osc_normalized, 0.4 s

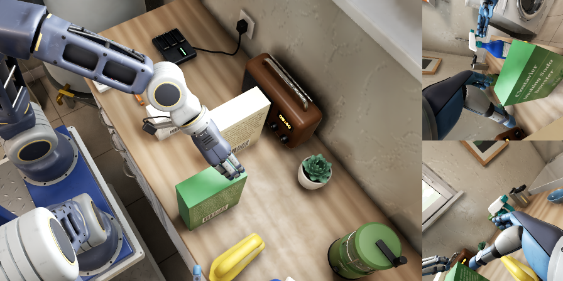R 402 -402 243, 81 57 9, 58 -81 -10, 81, tips 13 -10 103, 18 89 104, 3 90 105, -11 90 102. L 540 -192 241, 40 -1 -92, 5 100 1, 81, tips 12 9 104, 18 -87 105, 3 -88 106, -11 -88 102. Camera 322 -438 964, 27 36 -89, 84 -55 4

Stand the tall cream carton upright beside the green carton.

[0.000, 0.000, 0.000, 0.000, 0.000, 0.000, -1.00, 0.000, 0.000, 0.000, 0.000, 0.000, 0.000, 0.000, 0.000, 0.000, 0.000, 0.000, 0.000, 0.413, 0.399, 0.093, 0.000, 0.003, 0.047, -1.00, 0.000, 0.000, 0.000, 0.000, 0.000, 0.000, 0.000, 0.000, 0.000, 0.000, 0.000, 0.000]
